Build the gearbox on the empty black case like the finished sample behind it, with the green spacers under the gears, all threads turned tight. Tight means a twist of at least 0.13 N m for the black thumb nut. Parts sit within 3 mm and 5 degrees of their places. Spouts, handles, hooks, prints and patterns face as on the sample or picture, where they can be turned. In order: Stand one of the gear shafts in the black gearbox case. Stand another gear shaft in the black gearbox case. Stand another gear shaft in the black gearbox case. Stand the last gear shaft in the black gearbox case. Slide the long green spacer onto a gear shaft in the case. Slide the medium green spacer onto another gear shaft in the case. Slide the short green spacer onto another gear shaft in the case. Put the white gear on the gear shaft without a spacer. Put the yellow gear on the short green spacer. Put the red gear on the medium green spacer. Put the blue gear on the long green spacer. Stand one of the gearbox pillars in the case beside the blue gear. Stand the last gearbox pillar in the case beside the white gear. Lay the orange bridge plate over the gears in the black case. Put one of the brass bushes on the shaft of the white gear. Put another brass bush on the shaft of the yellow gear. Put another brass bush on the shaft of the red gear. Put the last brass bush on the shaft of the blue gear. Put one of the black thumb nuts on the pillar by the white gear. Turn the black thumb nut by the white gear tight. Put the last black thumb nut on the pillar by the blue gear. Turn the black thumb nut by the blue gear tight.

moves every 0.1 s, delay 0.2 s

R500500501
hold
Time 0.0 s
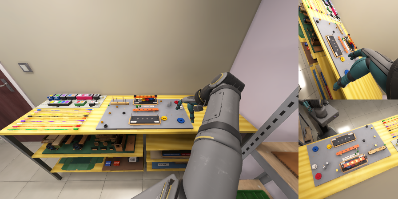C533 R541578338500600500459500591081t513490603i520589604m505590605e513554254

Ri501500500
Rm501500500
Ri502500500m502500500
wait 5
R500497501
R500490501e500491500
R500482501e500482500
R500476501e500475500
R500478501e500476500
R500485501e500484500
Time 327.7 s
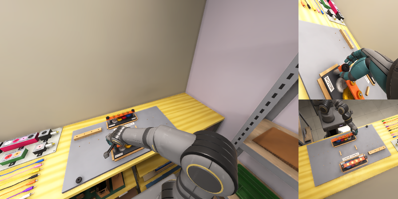C533 R448632333496600503424495565031t512518604i520561605m505561605e529551276

hold
Rt500501501i500498500m500499500
Rt500504501i500494500m500495500
Rt500505500
Rt500506500i500494500m500495500
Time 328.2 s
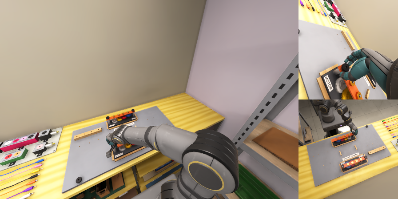C533 R448632333496600503424494565028t512519605i520559606m505560605e529551276

Rt500506500i500496500m500495500
Rt501505499i500497499m500498499
Rt502515495i499493497m500494497
R500500501t503523491i498489496m500490495
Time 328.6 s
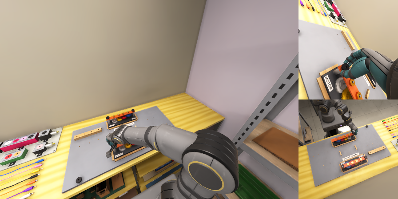C533 R448632333496600503424495565018t513524605i520554605m505555605e529551276

Rt502522491i498489496
R500499501500506500500t502524490i498487496m500489495
R500499500500514499500
R500499500499525499500
R500500500500535499500t503522491
R500499501500543500500t503520492i497489496m499490496
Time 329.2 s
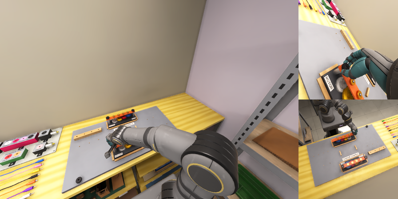C533 R448632333497600503430495572016t512526604i521553605m505555605e527551274

R500499502501546501500t503519493i497490496
R500499502501542501500t503518493m500491496
R500499501501534501500t503518493
R501499501500522500500t502519492
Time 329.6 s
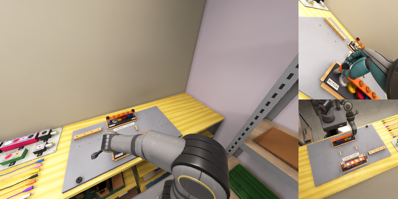C533 R448632333499600504472496596016t513526604i520554605m504555605e519551274

R501499501500511500500t502522491i499488496m500490496
R501499501500504500500t503523491
Rt503524490m499489495
Ri497488496
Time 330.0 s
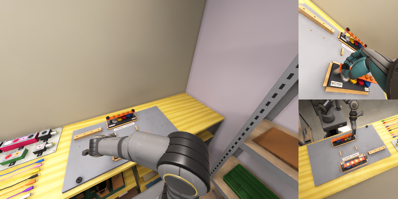C533 R448632333500600505497495600016t513525604i520553605m506554604e515551275

Rt503523491m499490496
hold
R501499501500501500500
R501499501500505500500
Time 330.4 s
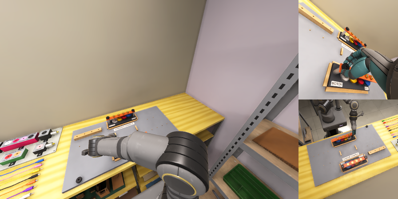C533 R448632333500600505497495600016t513526604i520554605m505554604e515551275

R501499501500511500500
R501499501500518500500t502522491
R501499501500521500500
R501500501500520500500
